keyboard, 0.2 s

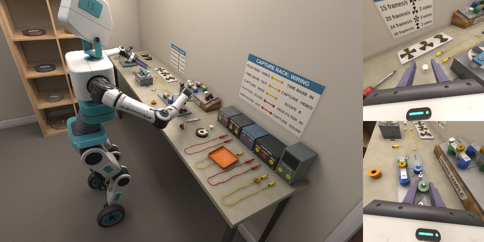R 39 778 1365, -12 63 77, 99 0 15, 36. L -281 748 1924, 85 53 5, 6 0 -100, 51. Base. Camera 818, 4 57 82, 100 -7 0

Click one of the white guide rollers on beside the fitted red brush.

R> x10 L> d12 f10 s1
